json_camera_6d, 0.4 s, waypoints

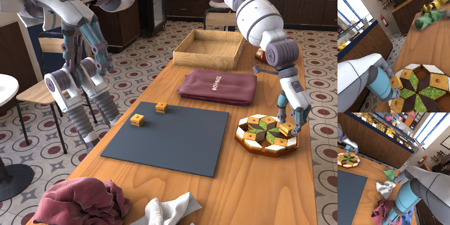R -198 -127 668, 5 84 54, 79 30 -53, 119, tips 21 -14 152, 30 130 154, 6 130 155. L 418 46 973, 5 83 55, -39 -49 78, 21, tips 22 -29 153, 23 -86 155, 9 -55 82. Base. Camera 652, -5 -84 -54
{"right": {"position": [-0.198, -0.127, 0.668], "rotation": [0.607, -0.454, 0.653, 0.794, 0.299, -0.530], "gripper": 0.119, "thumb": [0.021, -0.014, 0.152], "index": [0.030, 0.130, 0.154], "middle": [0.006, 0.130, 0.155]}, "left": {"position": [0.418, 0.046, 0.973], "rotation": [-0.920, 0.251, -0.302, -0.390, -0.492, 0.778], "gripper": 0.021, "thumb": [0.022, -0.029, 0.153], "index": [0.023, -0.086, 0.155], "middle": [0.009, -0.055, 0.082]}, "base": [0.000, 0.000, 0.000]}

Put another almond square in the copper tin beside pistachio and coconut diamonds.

{"right": {"position": [-0.198, -0.127, 0.668], "rotation": [0.607, -0.454, 0.652, 0.793, 0.299, -0.531], "gripper": 0.119, "thumb": [0.021, -0.014, 0.152], "index": [0.030, 0.130, 0.154], "middle": [0.006, 0.130, 0.155]}, "left": {"position": [0.420, 0.049, 0.973], "rotation": [-0.909, 0.264, -0.322, -0.414, -0.485, 0.770], "gripper": 0.006, "thumb": [0.022, -0.035, 0.152], "index": [0.024, -0.079, 0.154], "middle": [0.009, -0.055, 0.082]}, "base": [0.000, 0.000, 0.000]}
